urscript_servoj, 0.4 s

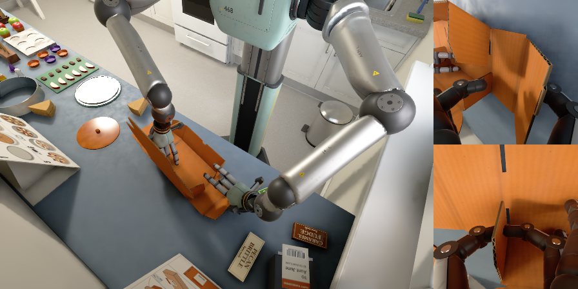R joints 84 11 -118 87 -68 -14 87, 519 -92 889, 14 -16 -98, 19 97 -14, 0, tips 0 -12 128, 23 82 143, 0 4 130, -23 77 145. L joints 76 49 -110 77 -43 36 23, 520 225 912, -12 -64 -76, 14 74 -65, 48, tips 0 35 131, 23 -103 129, 0 -31 131, -23 -95 135. Torso joints 870. Base. Camera 817 382 1672, -48 -32 -81, -59 81 3
servoj([1.4681, 0.2004, -2.0614, 1.5193, -1.1845, -0.2512, 1.5262]) # right
rq_move(255) # right
set_thumb([0.000, -0.012, 0.128]) # right
set_index([0.023, 0.082, 0.143]) # right
set_middle([0.000, 0.004, 0.130]) # right
set_ring([-0.023, 0.077, 0.145]) # right
servoj([1.3248, 0.8579, -1.9193, 1.3426, -0.7583, 0.6300, 0.3934]) # left
rq_move(158) # left
set_thumb([0.000, 0.035, 0.131]) # left
set_index([0.023, -0.103, 0.129]) # left
set_middle([0.000, -0.031, 0.131]) # left
set_ring([-0.023, -0.095, 0.135]) # left
set_torso([0.870])
set_base([0.000, 0.000, 0.0000])

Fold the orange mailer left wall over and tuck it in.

servoj([1.4509, 0.1459, -2.0801, 1.4653, -1.2210, -0.2501, 1.5477]) # right
set_thumb([0.000, 0.007, 0.115]) # right
set_index([0.023, 0.078, 0.145]) # right
set_middle([0.000, -0.023, 0.106]) # right
set_ring([-0.023, 0.078, 0.145]) # right
servoj([1.3638, 0.8988, -1.9499, 1.4220, -0.7210, 0.6413, 0.1924]) # left
rq_move(131) # left
set_thumb([0.000, 0.043, 0.141]) # left
set_index([0.023, -0.104, 0.128]) # left
set_middle([0.000, -0.039, 0.140]) # left
set_ring([-0.023, -0.099, 0.132]) # left
set_base([0.000, 0.000, 0.0003])
